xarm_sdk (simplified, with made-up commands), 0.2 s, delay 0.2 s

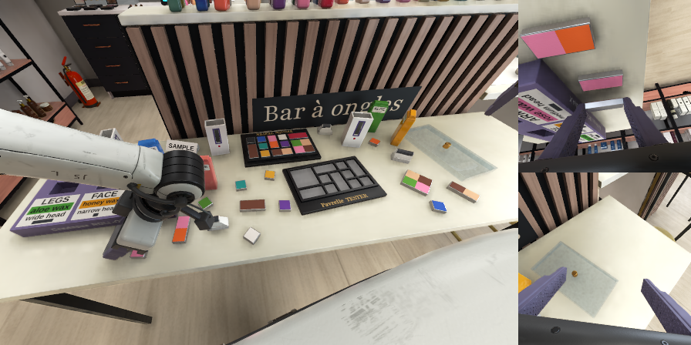R 283 -742 180, 26 -56 -79, -91 -42 0, 128. L 407 182 38, 23 66 -71, -94 33 0, 64. Base. Camera 144 -28 430, 62 -24 -75, -35 -94 0
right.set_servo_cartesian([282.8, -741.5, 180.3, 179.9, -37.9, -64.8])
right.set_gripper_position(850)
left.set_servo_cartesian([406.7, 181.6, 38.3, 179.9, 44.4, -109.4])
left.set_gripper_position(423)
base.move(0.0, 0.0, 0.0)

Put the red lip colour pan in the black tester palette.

right.set_servo_cartesian([282.6, -741.3, 180.6, 179.8, -38.0, -64.8])
left.set_servo_cartesian([407.8, 195.3, 46.4, 180.2, 27.3, -106.8])
left.set_gripper_position(387)
base.move(-0.2, 0.0, 0.0)
